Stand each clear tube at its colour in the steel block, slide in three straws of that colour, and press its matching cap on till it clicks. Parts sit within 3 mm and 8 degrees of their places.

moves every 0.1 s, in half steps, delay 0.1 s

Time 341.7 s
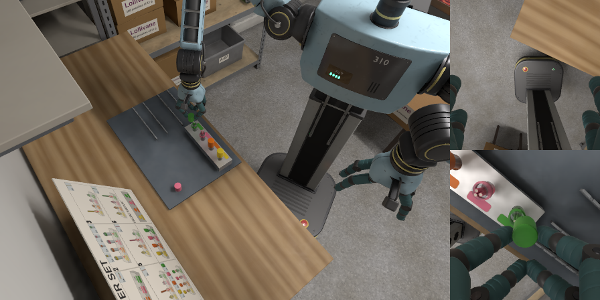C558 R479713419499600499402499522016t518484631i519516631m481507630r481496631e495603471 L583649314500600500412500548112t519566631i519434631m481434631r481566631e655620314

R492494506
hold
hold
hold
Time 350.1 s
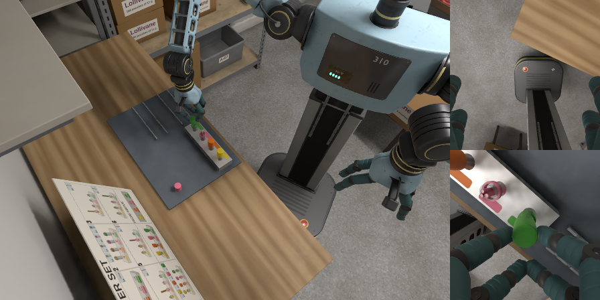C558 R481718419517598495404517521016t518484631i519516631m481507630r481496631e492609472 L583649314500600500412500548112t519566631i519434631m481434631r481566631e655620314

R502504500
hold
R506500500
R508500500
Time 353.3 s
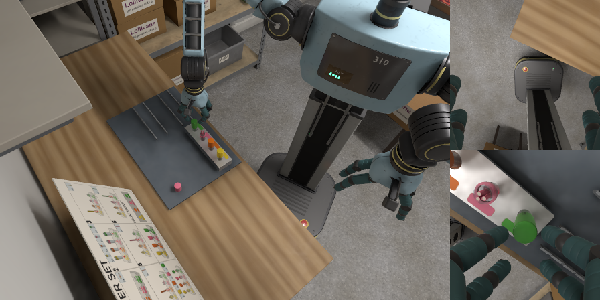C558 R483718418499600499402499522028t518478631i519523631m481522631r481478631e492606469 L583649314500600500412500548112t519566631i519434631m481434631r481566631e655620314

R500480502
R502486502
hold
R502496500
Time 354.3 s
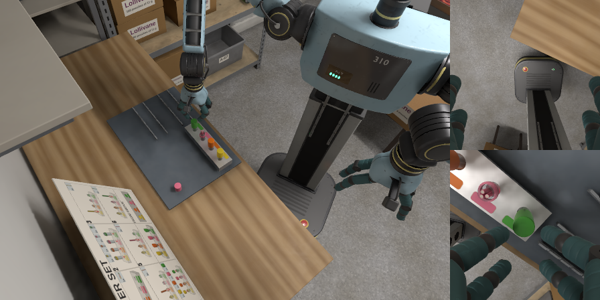C558 R482716418499600499402499522023t518481631i519520631m481520631r481481631e493604470 L583649314500600500412500548112t519566631i519434631m481434631r481566631e655620314

Rt500505500i500495500m500495500r500505500
Rt500505500i500495500m500496500r500505500
Rt500505500i500495500m500496500r500505500
Rt500505500i500495500m500496500r500505500
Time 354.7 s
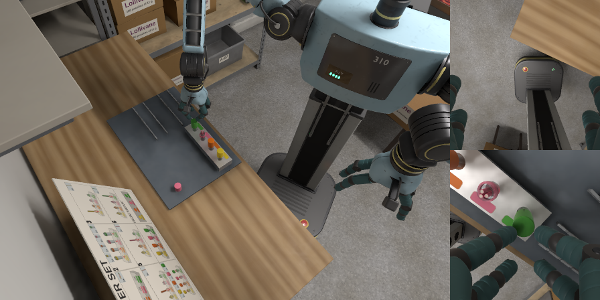C558 R482716418499600499402499522012t518487631i519515631m481515631r481486631e493604470 L583649314500600500412500548112t519566631i519434631m481434631r481566631e655620314

Rt500505500i500495500m500496500r500505500
Rt500505500i500495500m500496500r500505500
Rt500505500i500495500m500496500r500505500
Rt500505500i500495500m500496500r500505500
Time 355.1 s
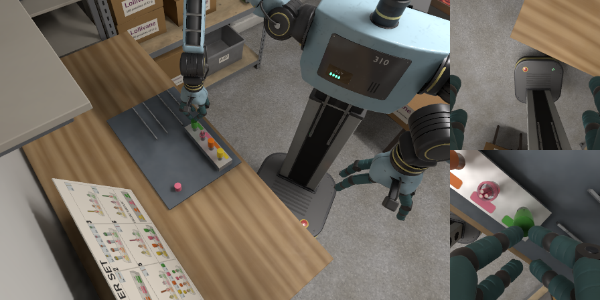C558 R482716418499600499402499522001t518492631i519509631m481511631r481491631e493604470 L583649314500600500412500548112t519566631i519434631m481434631r481566631e655620314

Ri500495500m500496500r500505500
Rm500496500r500503500
Rm500495500
Rt500504498i500495498m500496498r500505498
Rt500505498i500494497m500495498r500506497
R502500500m500496498
R502502500i500493497m500495498r500506497
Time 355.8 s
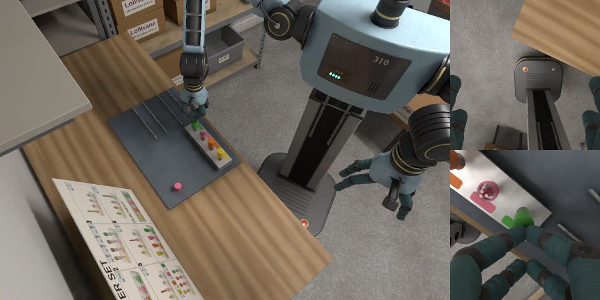C558 R482716418499600499402499522000t518495631i519507632m481508631r481495631e493604470 L583649314500600500412500548112t519566631i519434631m481434631r481566631e655620314

hold
R502504502
R504504502
R504506502i500494497m500496498
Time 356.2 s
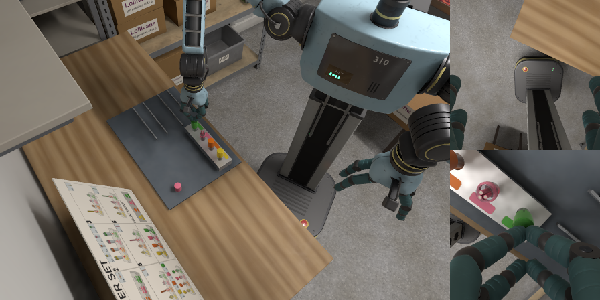C558 R482716418499600499402499522000t518495631i519507632m481508631r481495631e493605470 L583649314500600500412500548112t519566631i519434631m481434631r481566631e655620314

R504508500t500506497i500490496m500492496r500509496
R502510500t500510495i500485493m500487494r500514493
R500512502
Rt500509496
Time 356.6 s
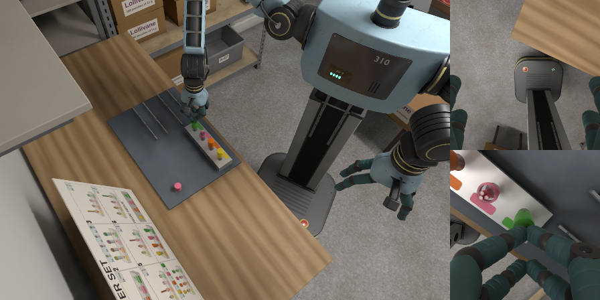C558 R482717418498600499402499522000t518496631i519507631m481507631r481496631e493606470 L583649314500600500412500548112t519566631i519434631m481434631r481566631e655620314

hold
R502504502
R502498502
R502488500
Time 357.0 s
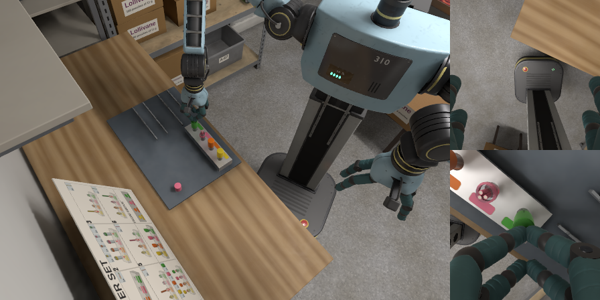C558 R482717418498600499402499522000t518496631i519507631m481507631r481496631e493605470 L583649314500600500412500548112t519566631i519434631m481434631r481566631e655620314

R502478500
R504470502
R504470502
R504478502
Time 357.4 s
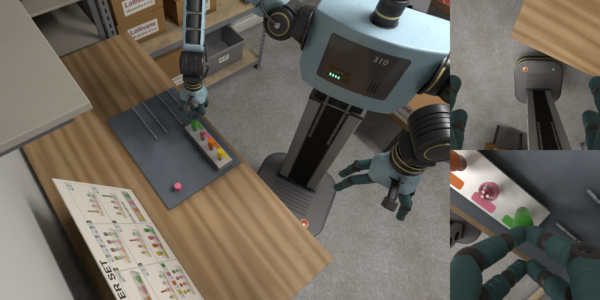C558 R482713418499600499402499522000t518496631i519507631m481507631r481496631e495602470 L583649314500600500412500548112t519566631i519434631m481434631r481566631e655620314

hold
hold
hold
Rt500504499i500493498m500495498r500505498
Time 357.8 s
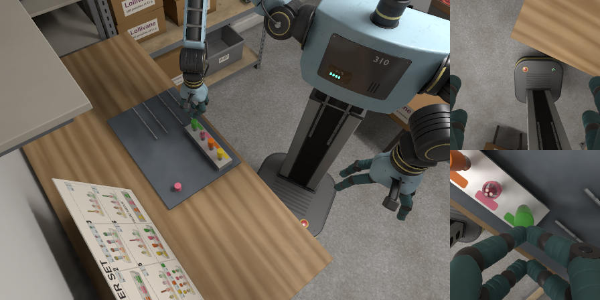C558 R482712418499600499402499522000t518496631i519507631m481507631r481496631e496602471 L583649314500600500412500548112t519566631i519434631m481434631r481566631e655620314

Rt500503499i500495498m500497498r500504498
R504496502t500501499i500497498m500498499r500502499
R502488500t500492500i500505499m500506500r500493500
R502482498500506502500t500483499i500516499m500516500r500482500
R504478490498522502500t500479500i500520500m500519500r500478500
